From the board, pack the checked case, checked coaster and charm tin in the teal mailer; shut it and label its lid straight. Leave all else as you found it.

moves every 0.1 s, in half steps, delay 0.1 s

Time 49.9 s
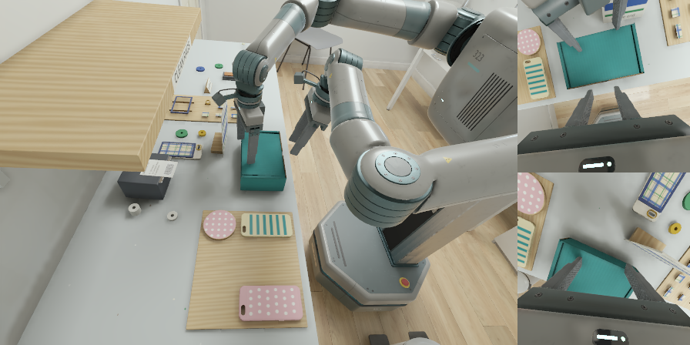C549 R498637392500600501468499595103e547548459 L535630391473596499503502600050e553570306

R521444563500516500460e512460559 L437486465491540532500
R527450588500522500500e519458584 L438486467491540532500
R532450597500524500479 L438484467491540532500
R532452599498526499500 L438484467490540530500e518480442
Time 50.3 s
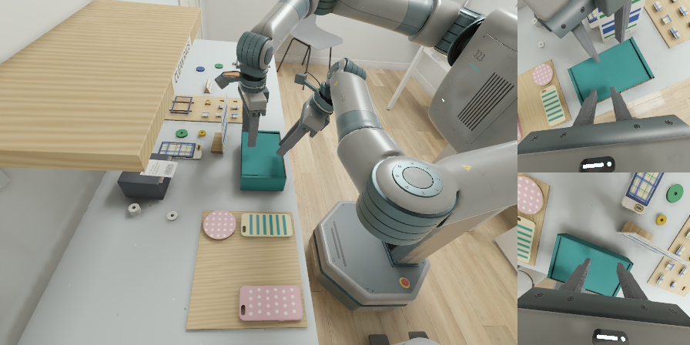C549 R500629397500600501473499596063e548541467 L524628385457590502524509597032e555567298

R534450598498526499480 L439484464490540530500
R534452598499526498500 L439484464488540531500
R532454593500524500500 L438486462489540533500
R523466568502518499500 L436486463489540533500
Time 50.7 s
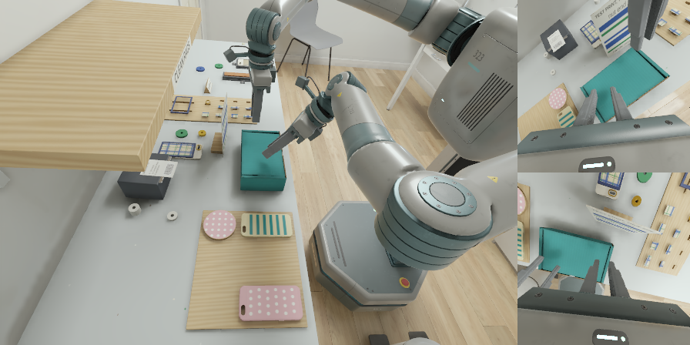C549 R505620415500600500488500599022e554535483 L513625379443581509544521587032e558564288

L436488463491540532500
R507492515 L436490463490540530500
L436494461490538530500e535502437
L436496461488538531500e534500441
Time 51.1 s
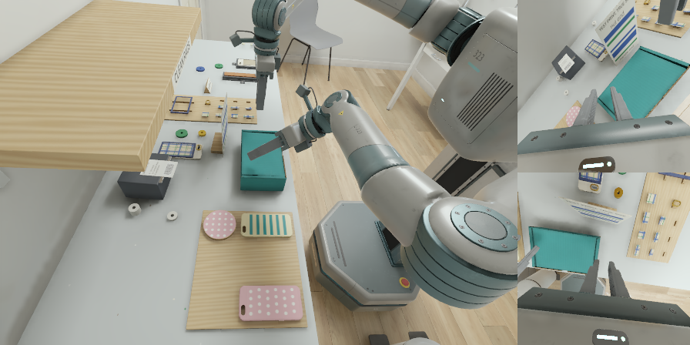C549 R507616424500600500496500600022e557532491 L502624373433571519557535574032e563564278

L436494463489540533500e536504445
L438496462489540533500e536508447
L438498462489540533500e537512449
L438500462491540532500e533512457
